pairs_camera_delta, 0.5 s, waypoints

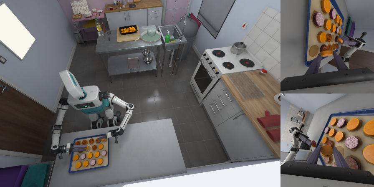R -567 559 1182, 88 14 45, -38 77 51, 51. L -406 476 1226, -81 42 41, -50 -13 -86, 51. Base. Camera 2138, -5 -55 -83

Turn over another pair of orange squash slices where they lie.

R: position x=+2 y=+6 z=+9 rotation rx=+60.0 ry=+10.9 rz=+27.6 grip=-3 | L: position x=-3 y=+6 z=+8 rotation rx=-54.1 ry=+28.6 rz=+27.3 grip=-3 | base forward=+0 left=+0 turn_left=+0.0
